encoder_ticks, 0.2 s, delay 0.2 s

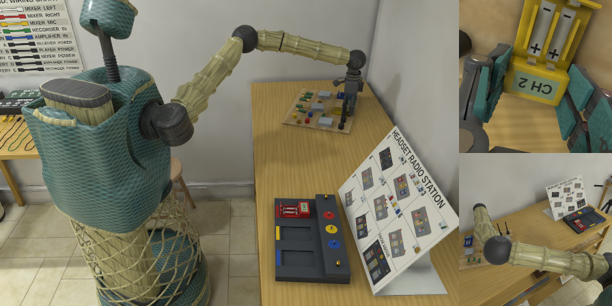R joints 110 2 -70 76 64 -76 13, 740 -712 38, -1 0 -100, 100 10 -1, 55. Torso joints 513. Base. Camera -880 -1000 901, 71 41 -57, 47 -88 -5
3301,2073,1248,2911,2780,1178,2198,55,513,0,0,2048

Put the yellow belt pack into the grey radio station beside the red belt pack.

3311,2070,1233,2907,2776,1160,2200,48,513,0,0,2048
